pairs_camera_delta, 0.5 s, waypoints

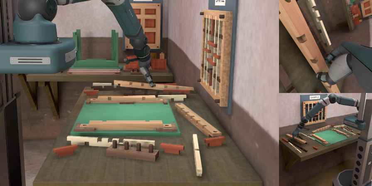R 54 -41 1843, 39 92 8, -8 -5 100, 13, tips 16 27 124, 17 66 125, 6 43 67. Base. Camera 413, 1 -97 -22

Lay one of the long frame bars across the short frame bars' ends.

position x=+1 y=-29 z=-6 grip=-13 thumb thumb_x=+2 thumb_y=+22 thumb_z=-7 index index_x=+2 index_y=-21 index_z=-7 middle middle_x=+0 middle_y=+1 middle_z=-4 | base forward=+0 left=+0 turn_left=+0.0
